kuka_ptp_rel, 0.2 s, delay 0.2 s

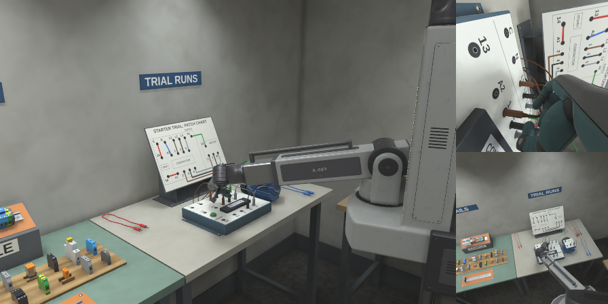R joints -6 79 87 -60 -65 32, 671 -103 88, -20 -68 -71, 94 -33 6, 9, tips 18 28 104, 18 67 105, 6 39 90, -8 32 77, -18 32 68. Torso joints 704. Base. Camera 34 1213 667, 41 -88 -26, -91 -42 -1

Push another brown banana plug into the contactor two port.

PTP_REL {A1 -0.47, A2 2.31, A3 -1.5, A4 0.79, A5 -1.60, A6 -1.87}
GRIP(2.4)
SET_thumb({thumb_x 0.0, thumb_y 3.7, thumb_z 0.2})
SET_index({index_x 0.0, index_y -2.0, index_z -1.0})
SET_middle({middle_x 0.0, middle_y -0.8, middle_z -1.2})
